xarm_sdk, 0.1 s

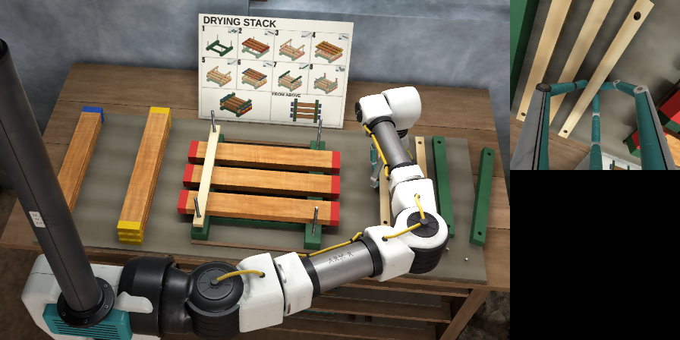R 583 -552 24, 0 0 -100, -1 100 0, 22, tips 0 -22 199, 12 10 197, -12 10 197. Base. Camera -348 -327 1302, 59 7 -81, 10 -99 -1
arm.set_servo_cartesian([583.4, -551.7, 24.1, -179.8, 0.2, -179.7])
arm.set_gripper_position(109)
arm.move_thumb(0.0, -22.1, 199.1)
arm.move_index(12.0, 9.8, 197.3)
arm.move_middle(-11.8, 9.7, 197.5)
base.move(0.0, 0.0, 0.0)

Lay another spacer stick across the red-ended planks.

arm.set_servo_cartesian([583.4, -551.7, 24.4, -179.8, 0.2, -179.7])
arm.set_gripper_position(37)
arm.move_thumb(0.0, -10.0, 195.8)
arm.move_index(8.0, 1.3, 195.3)
arm.move_middle(-7.2, 1.4, 194.9)
